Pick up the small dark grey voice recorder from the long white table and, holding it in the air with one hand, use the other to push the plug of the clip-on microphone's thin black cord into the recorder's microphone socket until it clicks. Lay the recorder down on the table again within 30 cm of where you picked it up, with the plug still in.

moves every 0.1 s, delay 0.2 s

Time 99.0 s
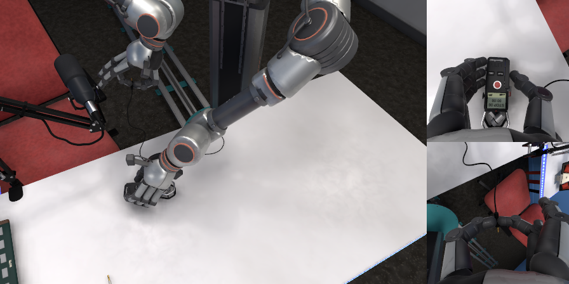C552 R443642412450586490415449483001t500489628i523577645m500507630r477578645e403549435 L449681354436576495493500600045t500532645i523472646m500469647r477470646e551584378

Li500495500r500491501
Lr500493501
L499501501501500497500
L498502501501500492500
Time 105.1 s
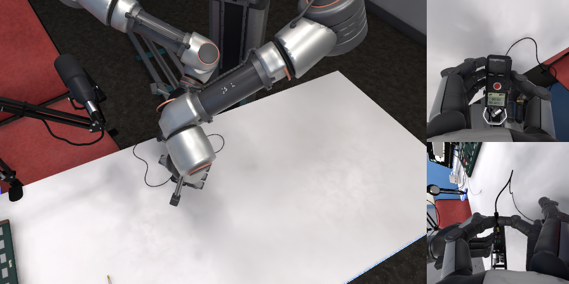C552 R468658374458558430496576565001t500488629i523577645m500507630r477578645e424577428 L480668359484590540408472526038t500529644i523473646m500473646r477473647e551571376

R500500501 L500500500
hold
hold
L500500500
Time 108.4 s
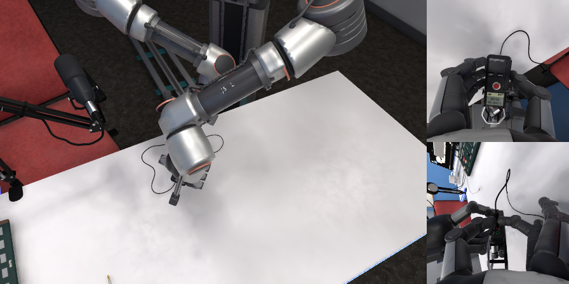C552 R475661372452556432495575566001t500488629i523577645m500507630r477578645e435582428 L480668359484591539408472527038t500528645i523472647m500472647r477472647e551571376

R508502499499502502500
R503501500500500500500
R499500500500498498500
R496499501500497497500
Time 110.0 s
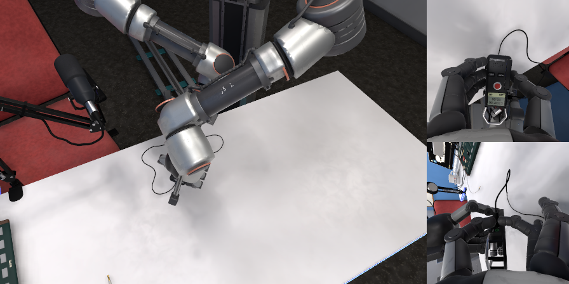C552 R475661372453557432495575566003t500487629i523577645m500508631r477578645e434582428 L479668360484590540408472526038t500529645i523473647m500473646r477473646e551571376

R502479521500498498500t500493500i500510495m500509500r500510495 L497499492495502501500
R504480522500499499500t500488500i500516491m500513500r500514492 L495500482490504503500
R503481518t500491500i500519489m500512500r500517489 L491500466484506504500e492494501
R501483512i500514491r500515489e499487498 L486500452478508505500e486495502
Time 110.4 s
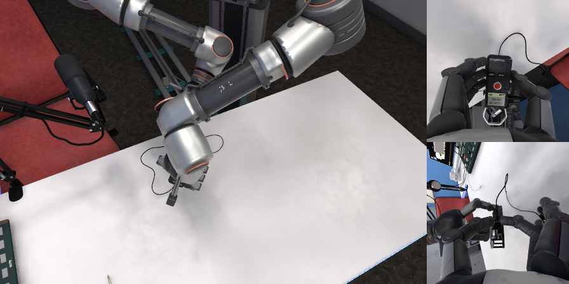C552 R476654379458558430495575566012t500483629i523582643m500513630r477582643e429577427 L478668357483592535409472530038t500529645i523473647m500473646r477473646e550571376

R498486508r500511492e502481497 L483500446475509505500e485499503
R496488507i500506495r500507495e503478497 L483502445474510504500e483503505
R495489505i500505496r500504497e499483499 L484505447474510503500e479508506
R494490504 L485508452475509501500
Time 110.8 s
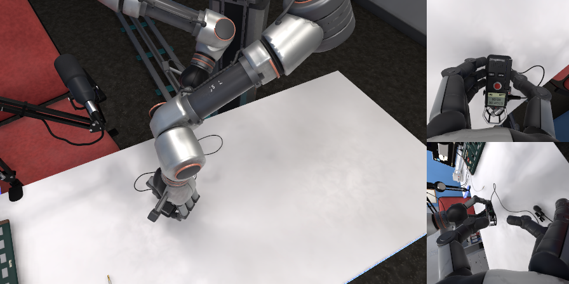C552 R476647385458558430495575566029t500476629i523598633m500523631r477600632e428571426 L472668335480598507415479549038t500529645i523473647m500473646r477473646e545570377

R495492502r500501499 L489512466479507500500
R497495502 L493513481484505500500e497516503
L497508491491503501500
L499503497496501501500
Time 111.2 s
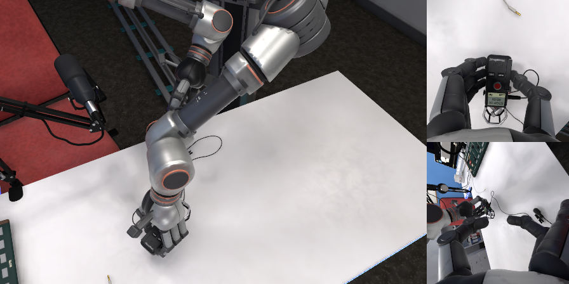C552 R474643386458558430496575566030t500475629i523603629m500523631r477602630e427565426 L467672318478596480422495562038t500529645i523473647m500473646r477473646e536575380

R500500500
hold
R499500500
hold
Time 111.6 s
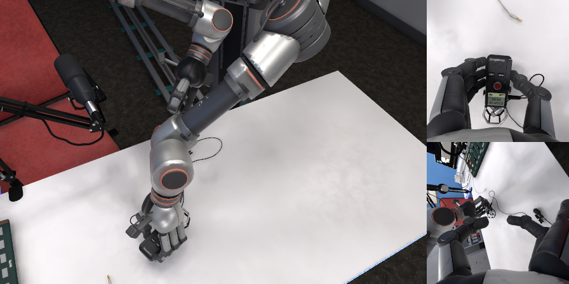C552 R473642386458558430495575566030t500475629i523603629m500523631r477603629e427565426 L466674315477593473424500565038t500529645i523473647m500473646r477473646e537578380

hold
L510506493500500499500e504511501
L518513486500500498500e504520503
L515519488
L507520494
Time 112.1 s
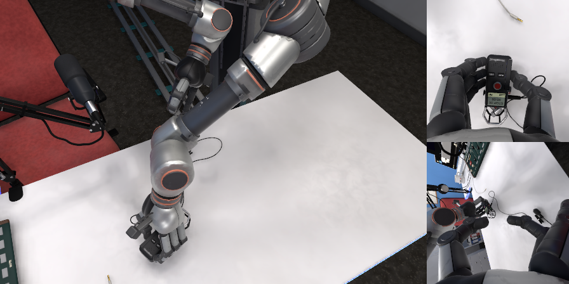C552 R473642386458558430496575566030t500475629i523603629m500523631r477603629e426565426 L468675314478594473424501565038t500529645i523473647m500473646r477473646e538580381

L502513498
hold
hold
hold
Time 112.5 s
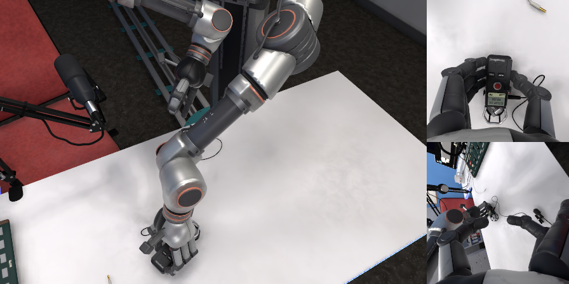C552 R473642386458558430496575566030t500475629i523603629m500523631r477603629e426565426 L472682311478594473424501565038t500529645i523473647m500473646r477473646e536588384

Lt500481494i500511497m500511497r500512497
Lt500493498i500504499m500504499r500504499
Lt500501500i500499500m500499500r500499500
Lt500501500i500499500
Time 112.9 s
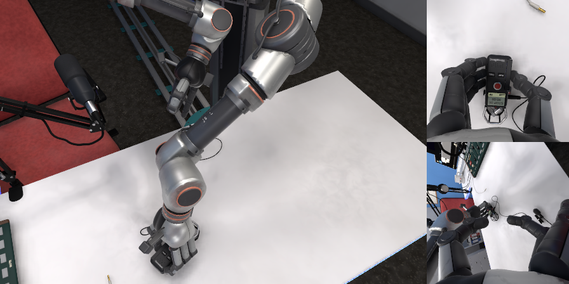C552 R473642386458558430496575566030t500475629i523603629m500523631r477603629e426565426 L472682311478594473424501565039t500530645i523473647m500473646r477473646e536588384

Lt500501500i500498500m500498500r500498500
Lt500502500i500498500m500498500r500498500
Lt500505500i500493500m500494500r500494500
Lt500509500i500492500m500492500r500492500
Lt500506500
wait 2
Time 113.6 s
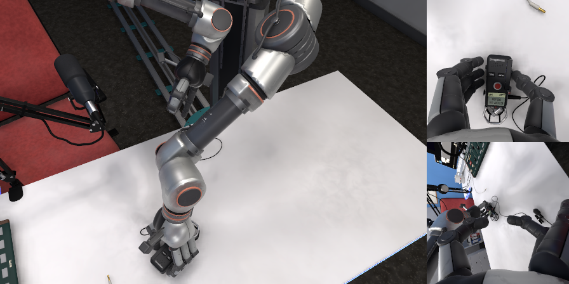C552 R473642386458558430496575566030t500475629i523603629m500523631r477603629e426565426 L472682311479594473424501565053t500537645i523465647m500466646r477466646e536588384

hold
L501498500
L503487503
L506474507
L509463511e530459482
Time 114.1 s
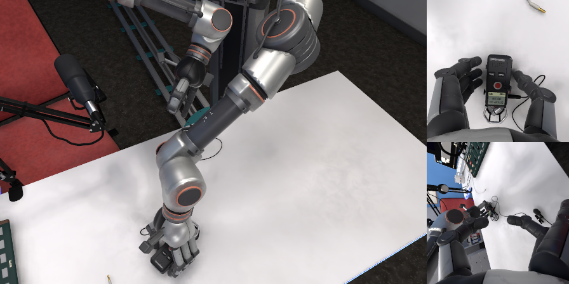C552 R473642386458558430496575566030t500475629i523603629m500523631r477603629e426565426 L472681311479594473424501565057t500538645i523463647m500463646r477463646e536588383

L511457513
L510461512
L507471510
L503485505
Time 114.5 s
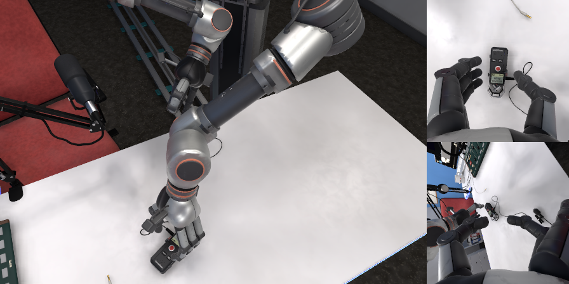C552 R473642386458558430495575566030t500475629i523603629m500523631r477603629e426565426 L476667315479594472424502565058t500538645i523463647m500463646r477463646e549571376

L501496501
hold
hold
hold
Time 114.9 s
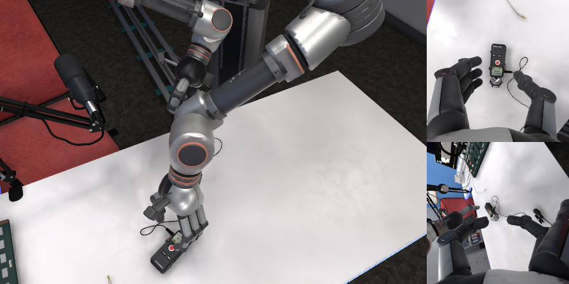C552 R473642386458558430496575566030t500475629i523603629m500523631r477603629e426565426 L478659318478594473424501565058t500538645i523463647m500463646r477463646e554565375

hold
hold
hold
hold
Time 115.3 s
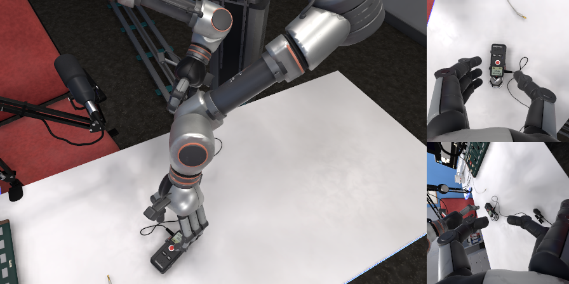C552 R473642386458558430496575566030t500475629i523603629m500523631r477603629e426565426 L478659318478594473424501565058t500538645i523463647m500463646r477463646e554565375

hold
hold
hold
hold
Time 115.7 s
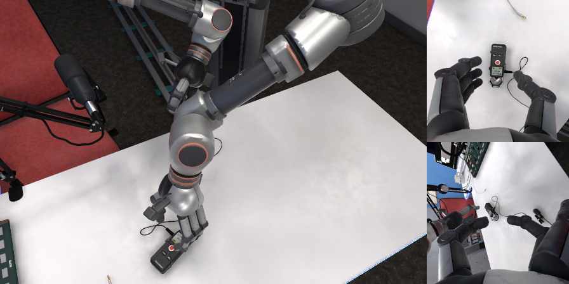C552 R473642386458558430496575566030t500475629i523603629m500523631r477603629e426565426 L478659317479594473424501565058t500538645i523463647m500463646r477463646e554565375

done
